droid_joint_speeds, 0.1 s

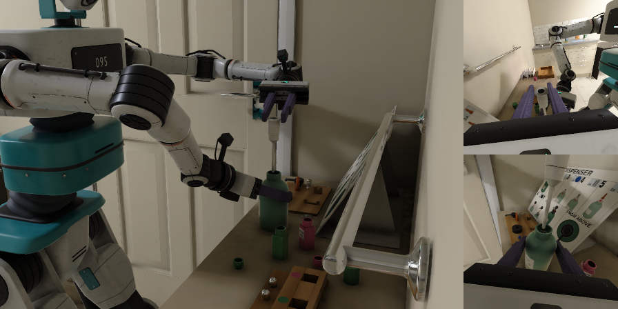R joints 89 4 -129 97 -15 -38 -58, 501 171 93, 55 72 -42, 79 -61 0, 73. L joints 75 60 -78 81 -22 72 -87, 497 169 288, -2 -97 -26, -100 2 0, 35. Torso joints 334. Base. Camera 674 -901 503, -25 93 -28, 97 25 -1

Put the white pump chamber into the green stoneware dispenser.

[0.00, 0.00, 0.00, 0.00, 0.00, 0.00, 0.00, 0.51, -0.36, -0.11, -0.01, -0.17, -0.02, -0.04, -0.37, 0.81, 0.000, 0.000, 0.000, 0.00]
